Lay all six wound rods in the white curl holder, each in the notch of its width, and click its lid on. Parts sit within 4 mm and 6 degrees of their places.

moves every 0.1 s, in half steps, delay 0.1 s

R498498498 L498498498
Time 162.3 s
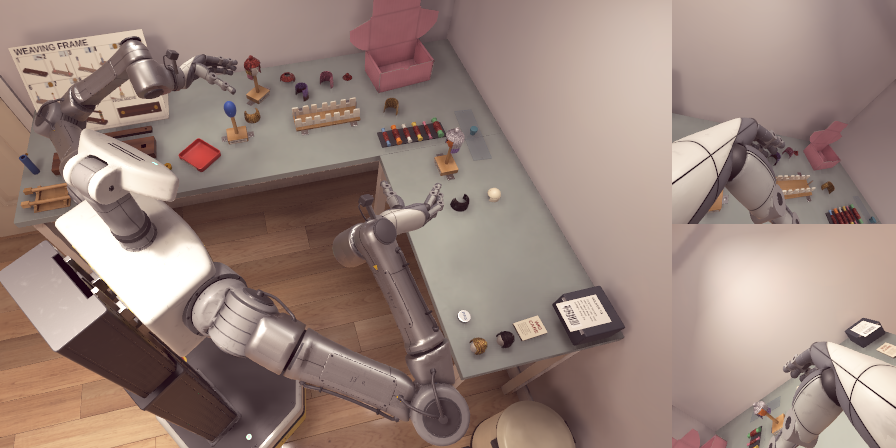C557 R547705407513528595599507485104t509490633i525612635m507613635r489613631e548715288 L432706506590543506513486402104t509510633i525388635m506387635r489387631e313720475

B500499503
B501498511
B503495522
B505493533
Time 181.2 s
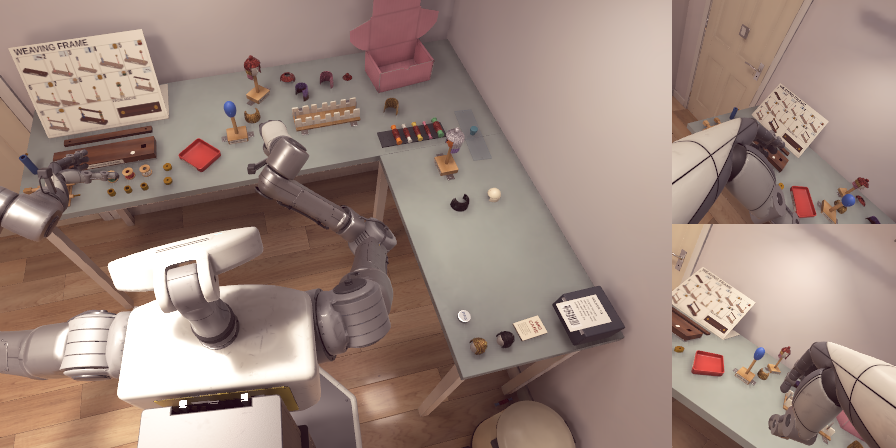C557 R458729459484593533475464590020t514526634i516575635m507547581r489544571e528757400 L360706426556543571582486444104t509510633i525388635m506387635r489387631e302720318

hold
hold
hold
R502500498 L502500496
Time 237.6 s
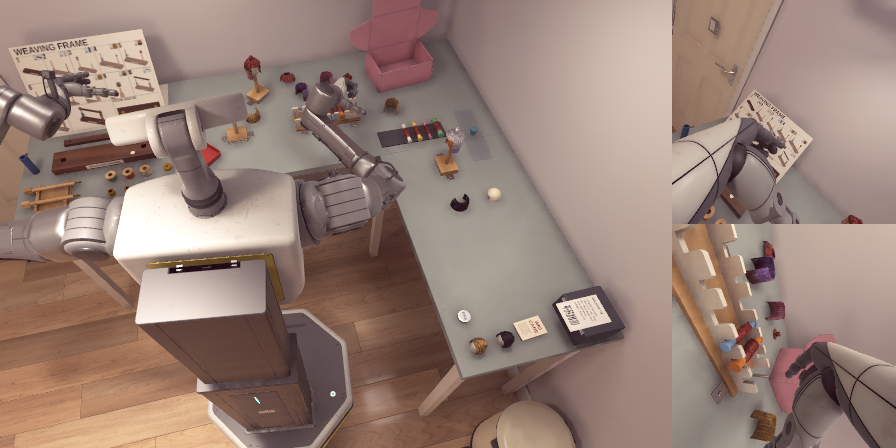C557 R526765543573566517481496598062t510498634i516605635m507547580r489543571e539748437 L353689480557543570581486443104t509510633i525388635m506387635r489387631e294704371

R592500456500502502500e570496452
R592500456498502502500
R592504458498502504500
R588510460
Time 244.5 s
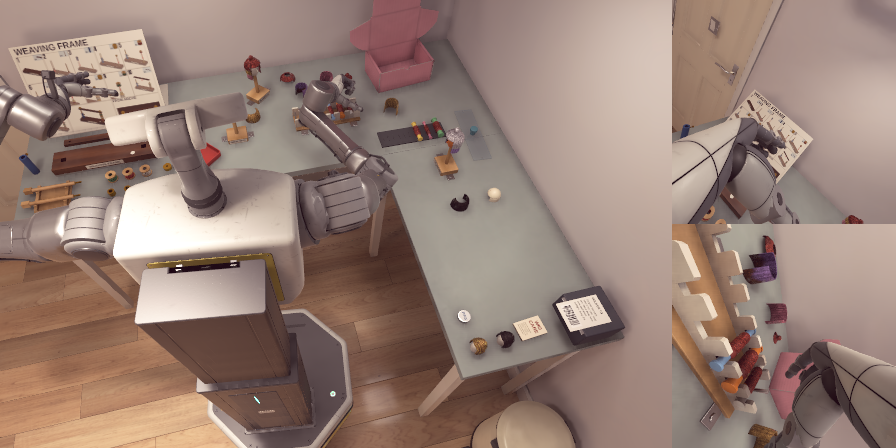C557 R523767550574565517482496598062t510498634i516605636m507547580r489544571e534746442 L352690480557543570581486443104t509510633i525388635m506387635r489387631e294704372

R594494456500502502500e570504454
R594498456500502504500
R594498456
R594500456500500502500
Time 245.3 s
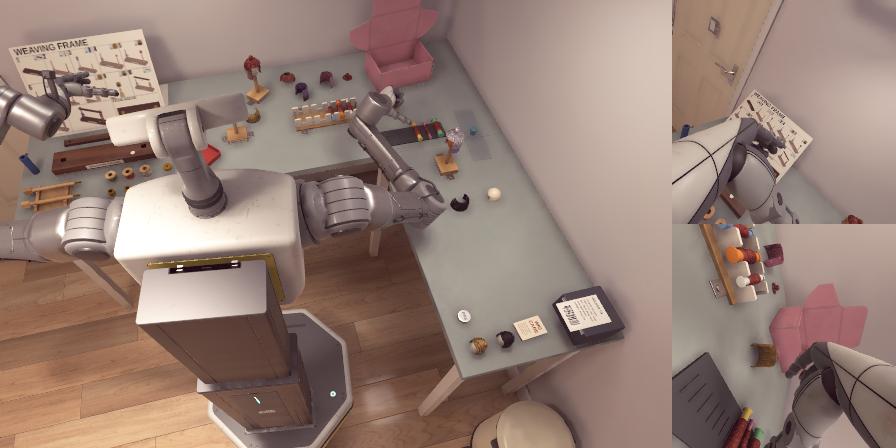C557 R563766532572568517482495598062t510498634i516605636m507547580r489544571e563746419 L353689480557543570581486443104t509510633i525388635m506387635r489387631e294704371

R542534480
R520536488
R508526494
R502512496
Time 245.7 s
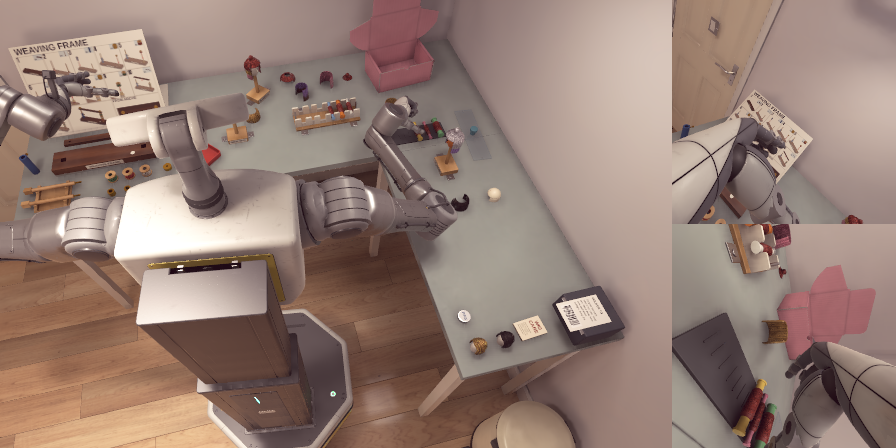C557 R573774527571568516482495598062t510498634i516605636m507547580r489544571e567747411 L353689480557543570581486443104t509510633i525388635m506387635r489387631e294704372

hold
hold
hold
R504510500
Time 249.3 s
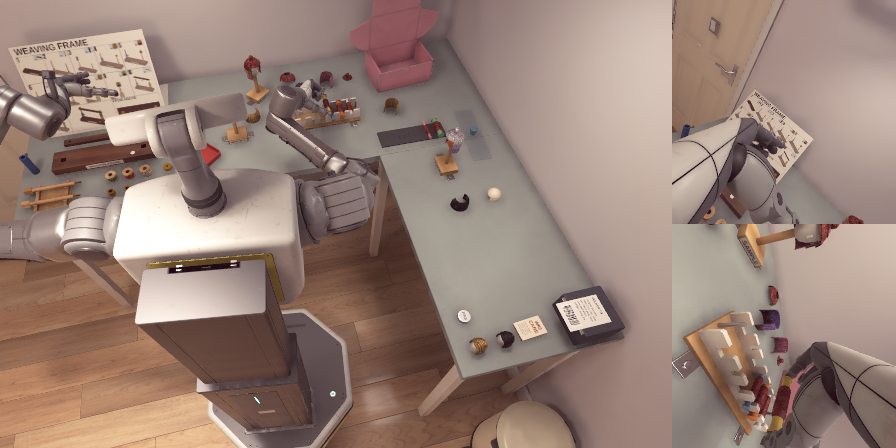C557 R490765542573566517482495598049t511507634i516595635m507548568r489546561e515748445 L352690480557543570581486443104t509510633i525388635m506387635r489387631e294704372

R412510512t501527497
R430518510t501527497i502474498
R456524506t501527497
R476526502t501527498
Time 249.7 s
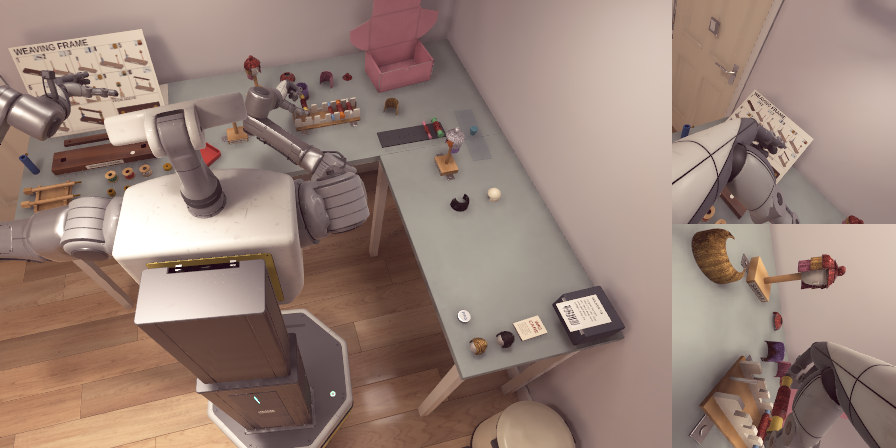C557 R475769545574565517481495598049t511507634i517595636m507548568r489546561e503746448 L352690480557543570581486443104t509510633i525388635m506387635r489387631e294704372

R492518498t501527497
Rt501528497i501473497
R502500498500500500500t501529497i501472497
Rt501528497
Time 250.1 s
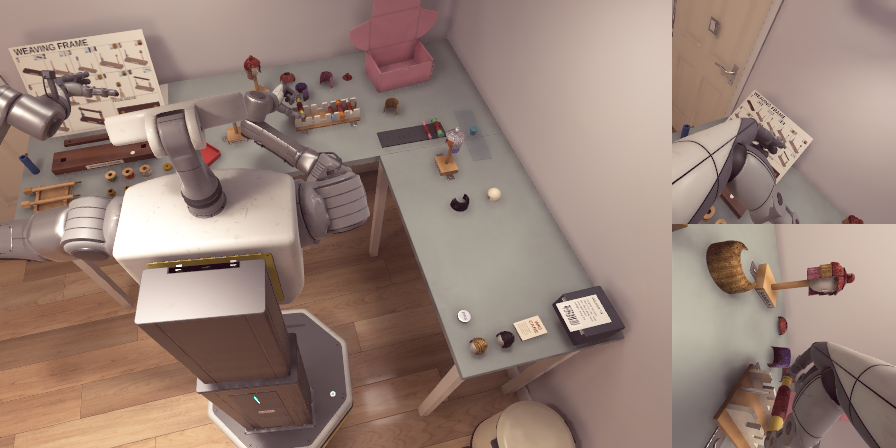C557 R473772545574565517481495598048t511507634i517595636m507548568r489546561e499746447 L353690480557543570581486443104t509510633i525388635m506387635r489387631e294704372

Rt501528497i502473497
R504500498t501528497
R506516496t501528497
R506532494502500502500t501527497
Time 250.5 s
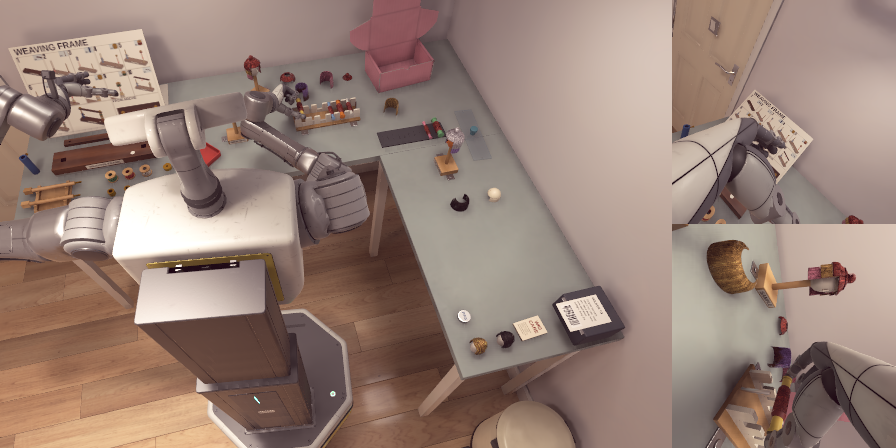C557 R473774545574565517481495598048t511507634i517595636m507548568r489546561e499746447 L353690480557543570581486443104t509510633i525388635m506387635r489387631e294704372

R504534496t501527498i501474498
R504530496t501520499i501481499
R502520498t500507500i500493500
R500508498t500499500i501500500
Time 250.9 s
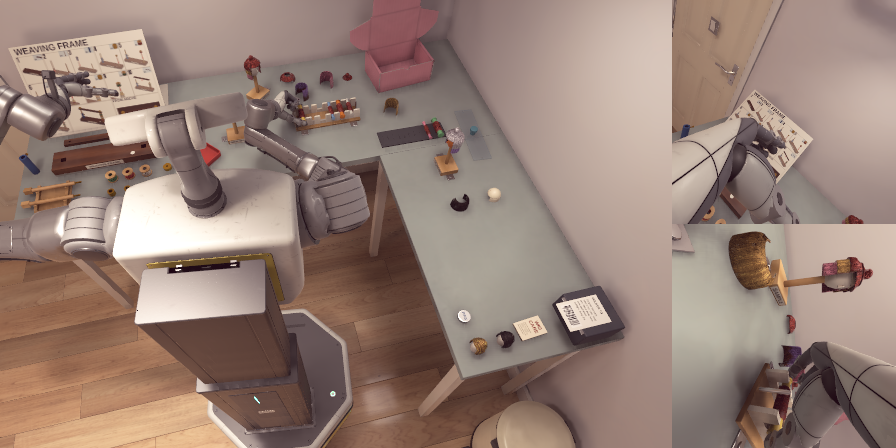C557 R473780544573566518481494598049t511506634i517595636m507548568r489546561e499748445 L353690480557543570581486443104t509510633i525388635m506387635r489387631e294704372

R500500498i500501500
hold
Rt500499500i500501500
R502498498t499498500i500503500
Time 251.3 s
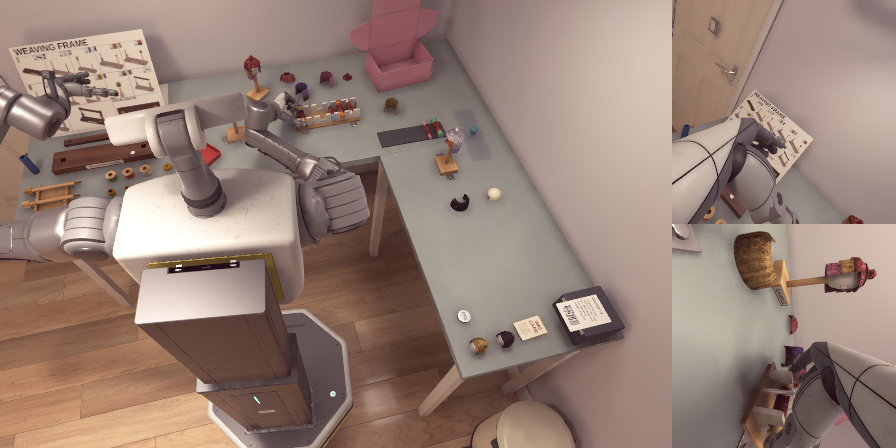C557 R473781544573566518481494598052t511504634i517597635m507548568r489546561e499748445 L353690480557543570581486443104t509510633i525388635m506387635r489387631e294704372

Rt499495500i500505500m500499503r500499503
Rt500499500i500501500m500499507r500499506
R504486498t500498500i500503500m500498508r500499506
R506472498t499497500i499504500m500500507r500499506
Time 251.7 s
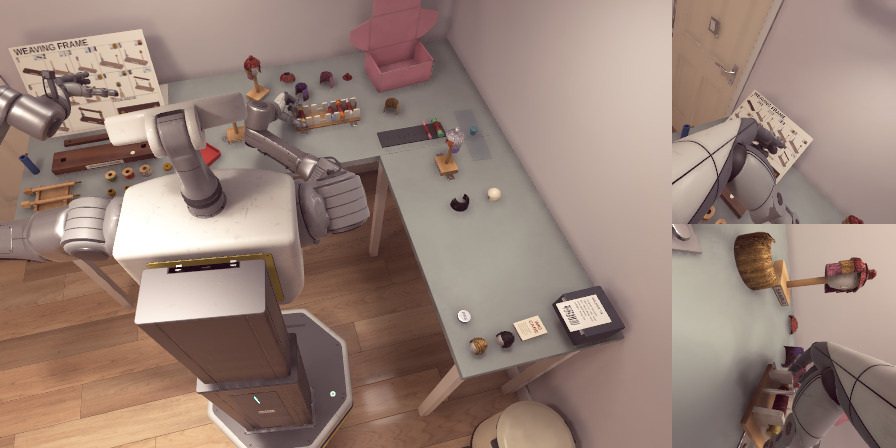C557 R473780544573566518481494598056t511501634i517600636m507547574r489545566e499748445 L353690480557543570581486443104t509510633i525388635m506387635r489387631e294704372

R514456496m500500505r500499505e516490512
R524444496
R546444492m500500502
R574454488
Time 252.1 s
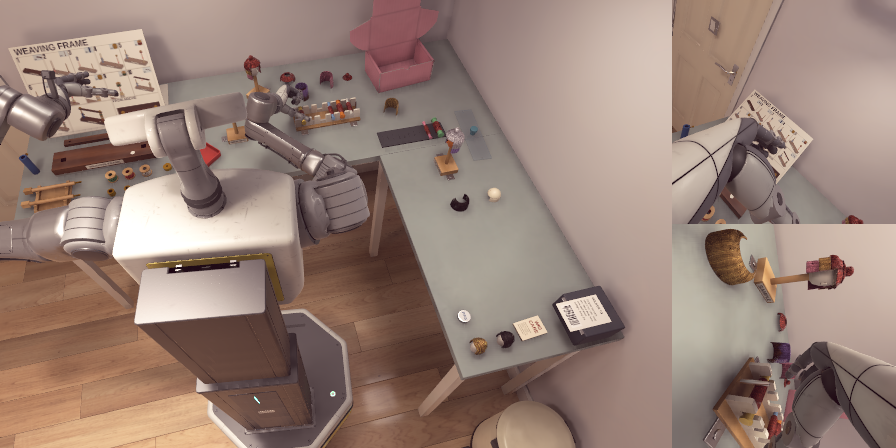C557 R477770544573566518481494598062t510498634i516605635m507547579r489544571e503747447 L353690480557543570581486443104t509510633i525388635m506387635r489387631e294704372

R592470486
R602486486
R604496486498502500500
R604498486e576504476
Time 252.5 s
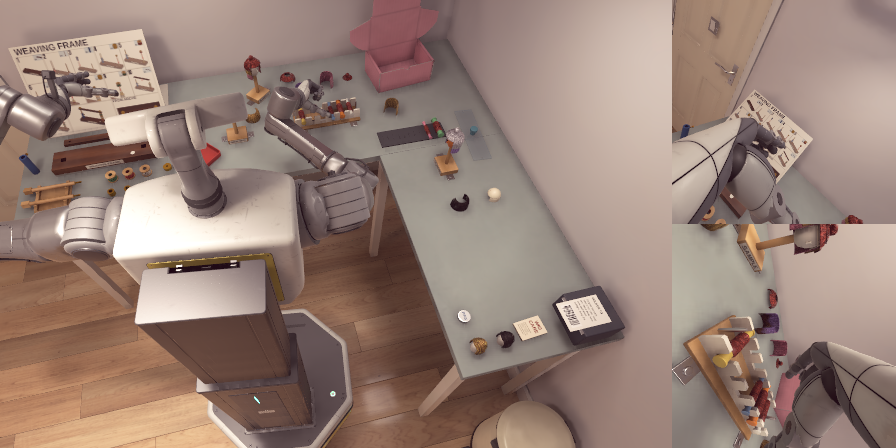C557 R497765541573566518481494598062t510498634i516605636m507547580r489544571e518749443 L353689480557543570581486443104t509510633i525388635m506387635r489387631e294704372

R604498486e578500474
R604500484500500502500
R604498484
R604498484
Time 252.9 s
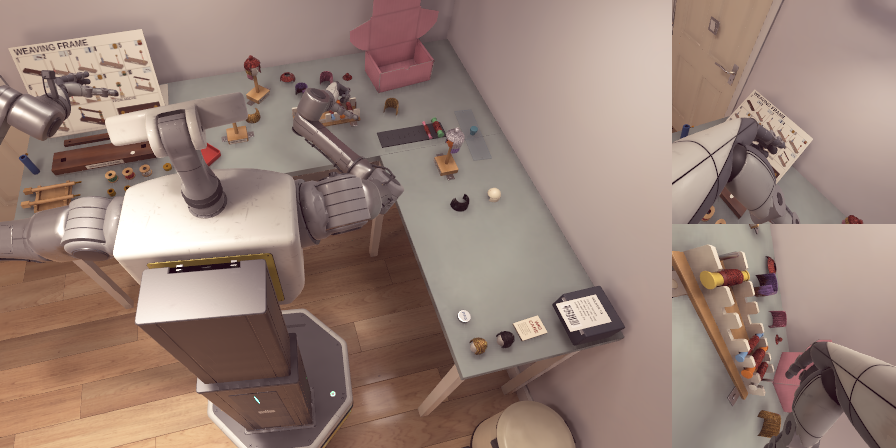C557 R522765537572567518481495598062t510498634i516605636m507547580r489544571e539750434 L353690480557543570581486443104t509510633i525388635m506387635r489387631e294704371

R602498486500502500500
R604498486
R604500484e566484466
R604500484500500502500
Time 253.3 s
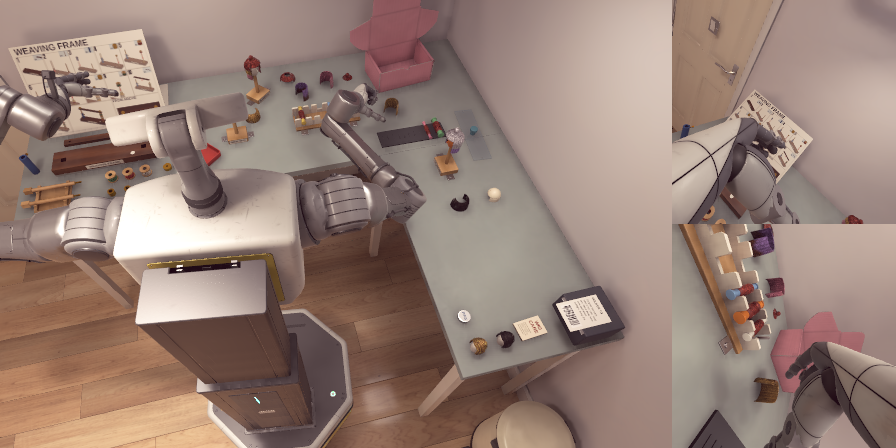C557 R542765535572567517482495598062t510498634i516605636m507547580r489544571e550749428 L353690480557543570581486443104t509510633i525388635m506387635r489387631e294704371

R604498484
R604498484
R602504486500502500500
R598510486
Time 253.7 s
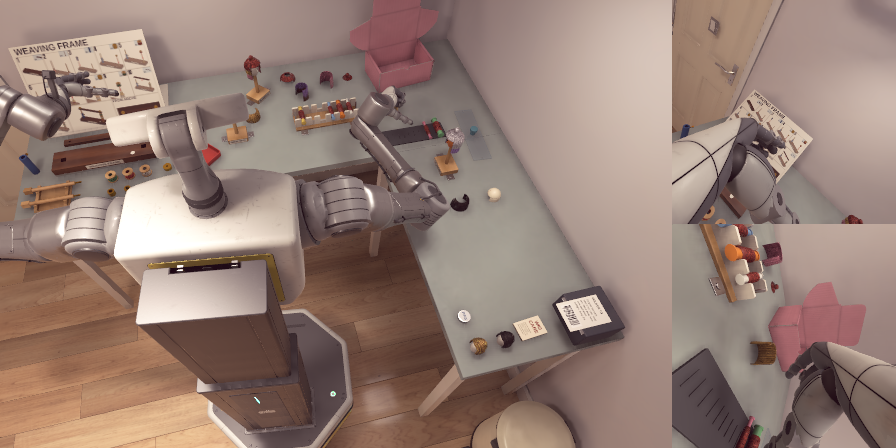C557 R567766531572568516482495598062t510498634i516605636m507547580r489544571e566744417 L353689479557543570581486443104t509510633i525388635m506387635r489387631e294704372

R582522486
R562534490500500502500
R540538494
R518536496500500500500
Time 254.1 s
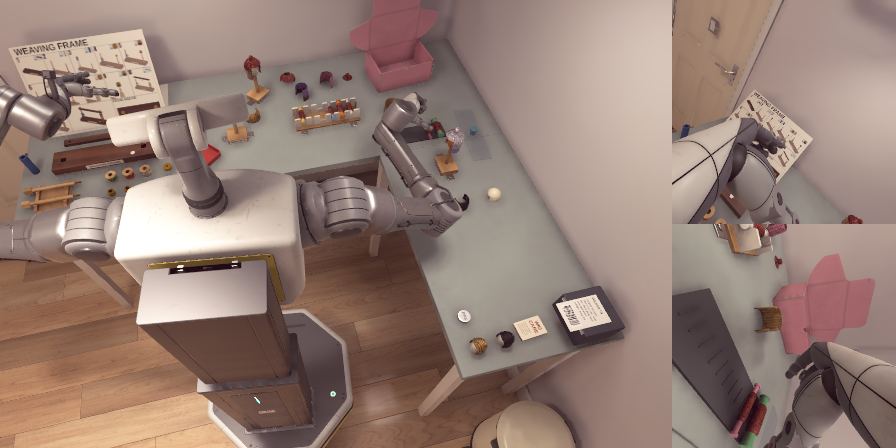C557 R581771529571569516483495598062t510498634i516605636m507547580r489544571e570743413 L353689480557543570581486443104t509510633i525388635m506387635r489387631e294704372

R506526496
hold
hold
hold
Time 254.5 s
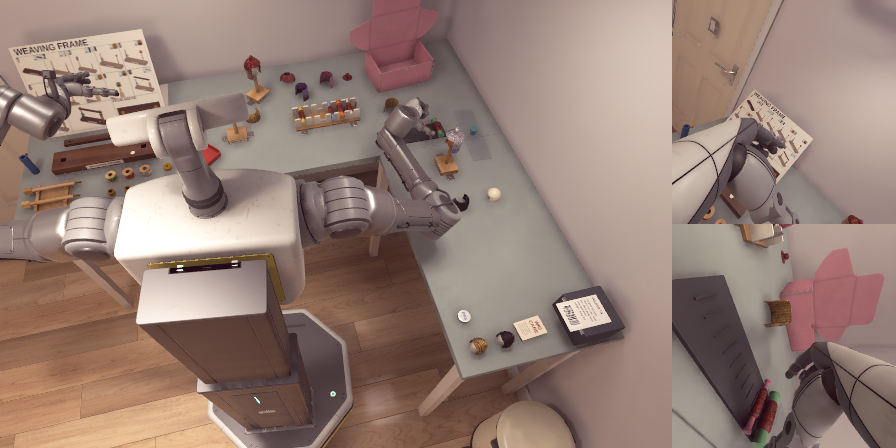C557 R582776529571568516483495598062t510498634i516605636m507547580r489544571e570744411 L353689480557543570581486443104t509510633i525388635m506387635r489387631e294704372

hold
R502510500
R506522500
R508528500e494502502
R506530500t500501500i500499500e494504502
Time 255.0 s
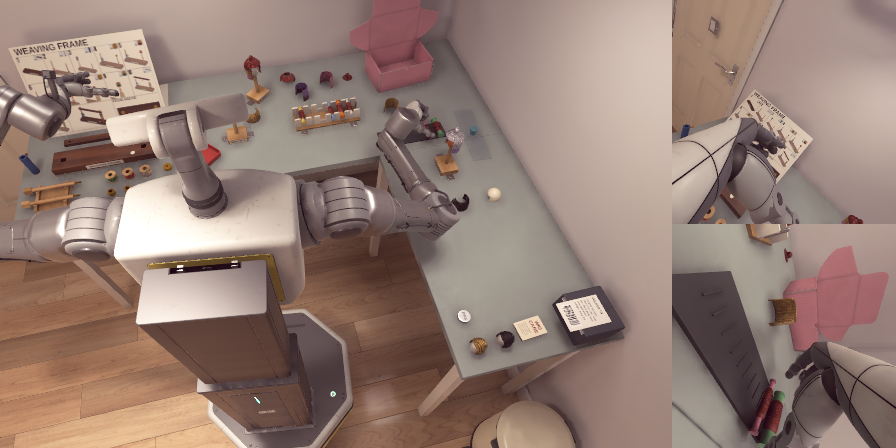C557 R583779529571569516483495598062t510498634i516605636m507547580r489544571e569745411 L353689480557543570581486443104t509510633i525388635m506387635r489387631e294704372

R504526500t501504500i500495500
R502520498t501508500i500492500
R500510498t501510500i500490500
R500506498t500505500i500496500
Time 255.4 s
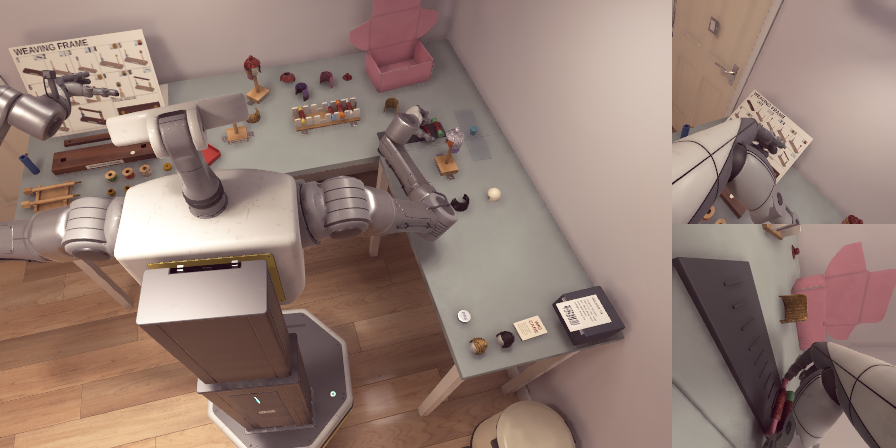C557 R584785529571568516483495598053t511503634i516598636m507547580r489544571e568746411 L353689480557543570581486443104t509510633i525388635m506387635r489387631e294704372

Rt500518500i501482500m500500498r500500498
Rt502534496i503467496m500500496r500500497
Rt503542493i504458493r500500497
Rt503542493m500500497r500500497
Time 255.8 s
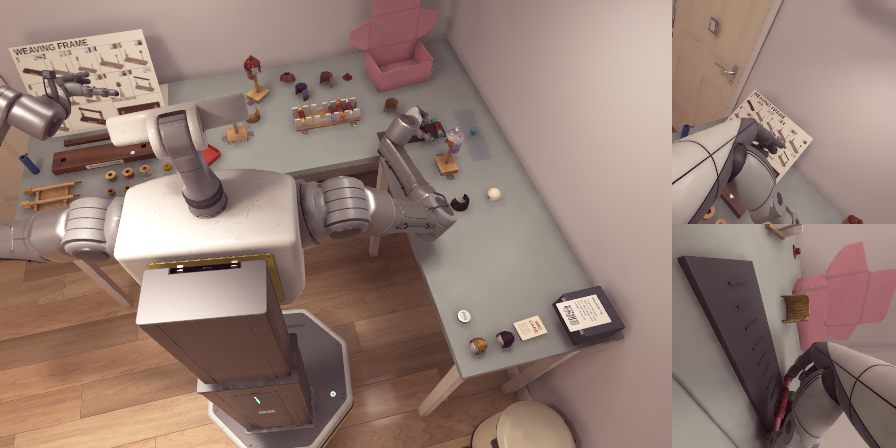C557 R584785529571568516483495598048t511507634i516595636m507547577r489544568e567747411 L353689480557543570581486443104t509510633i525388635m506387635r489387631e294704372

R500496498t503541493m500500497r500500497
R500486498t503538493i503462493m500500497r500500497
R498470498t502537494i502464494m500500497r500501497
R494450500t502535495i502465495m500500497r500501497
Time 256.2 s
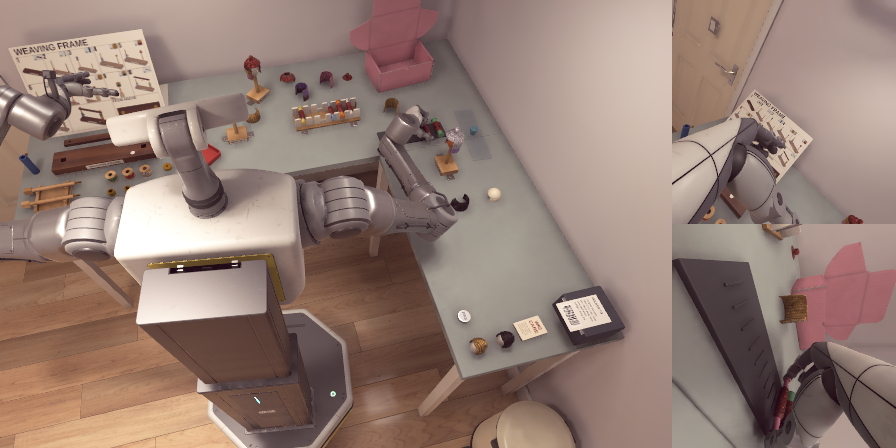C557 R584782529571568516483495598047t511507634i517595636m507547573r489544564e568746411 L353690480557543570581486443104t509510633i525388635m506387635r489387631e294704372

R486436500t502532496i502467496m500500497r500501497
R466430504500500498500t502530496i502470496m500500497r500501497
R440434508t502528497i502472497m500501497
R416452512t501527497r500501499
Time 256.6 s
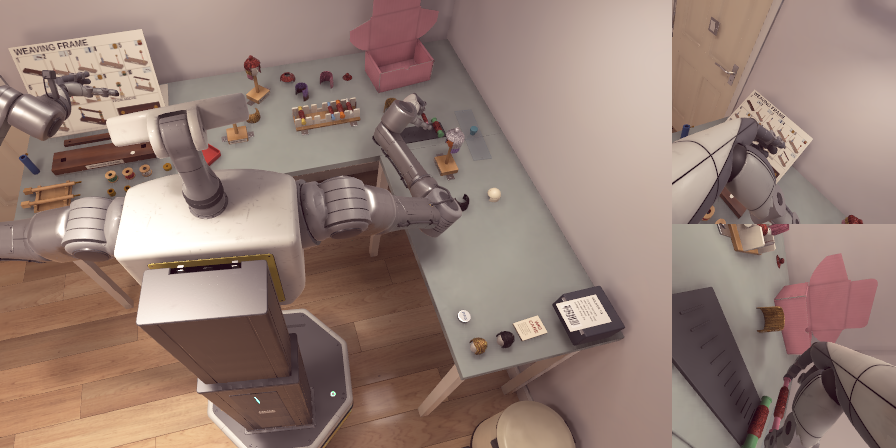C557 R578770530572568516482495598048t511507634i517595636m507547570r489546561e570743413 L353689479557543570581486443104t509510633i525388635m506387635r489387631e294704372

R398474516t501526497i501473497m500501499
R392490516500500498500t502526498i501474498m500501499e448514546
R392496516t502526498
R392498516t501526498
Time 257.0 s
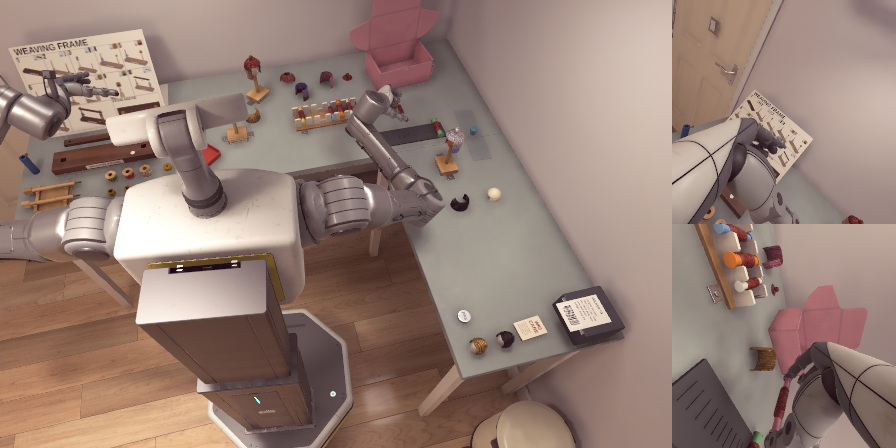C557 R556765534572567516482495598049t511507634i517595636m507549568r489546560e561745422 L353690480557543570581486443104t509510633i525388635m506387635r489387631e294704372

R392500514t502528497i501473497
R392500514500498498500t502530497i501471497
R392498516t502531496
R392498516t502530497
